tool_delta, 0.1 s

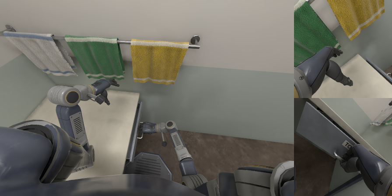R -31 765 221, -42 91 5, -90 -42 10, 0, tips 15 46 121, 19 54 125, 5 50 124, -13 53 122, -29 61 109. L -191 433 338, 16 96 21, -30 25 -92, 96, tips 15 12 123, 21 -105 124, 4 -106 125, -13 -107 122, -28 -104 102. Base. Head 9 54. Camera 1455, 0 81 58, 100 0 0

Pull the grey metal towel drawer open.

R500475488500500501500t503519491i501484493m500495498r501495497l501497499 L500500500t500500500i500500500m500500500r500500500l500500500 B500500500
